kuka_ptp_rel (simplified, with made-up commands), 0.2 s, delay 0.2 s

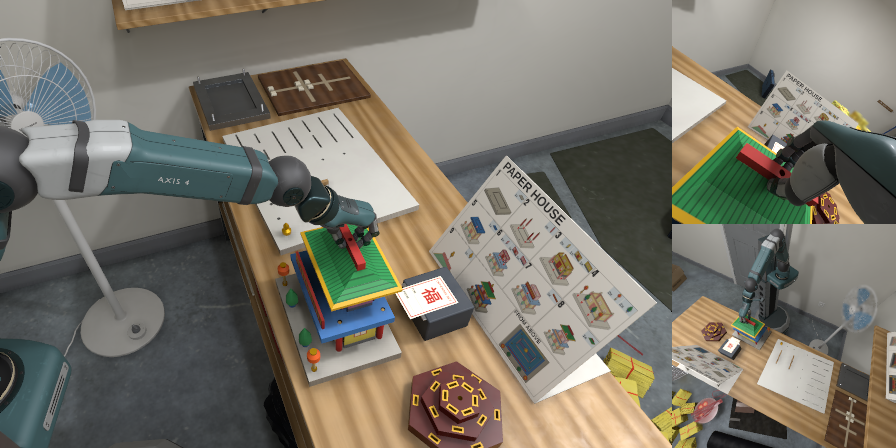R joints 73 29 88 26 10, 271 -616 249, 11 0 -99, 16 -99 1, 12, tips 15 32 124, 24 58 125, 7 60 125. Torso joints 611. Base. Camera -341 -527 928, 69 -7 -72, -9 -100 1

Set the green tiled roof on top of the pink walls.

GRIP(16.9)
SET_thumb({thumb_x -1.2, thumb_y -10.6, thumb_z 2.0})
SET_index({index_x 1.1, index_y 8.7, index_z 1.9})
SET_middle({middle_x 0.3, middle_y 6.1, middle_z 1.4})
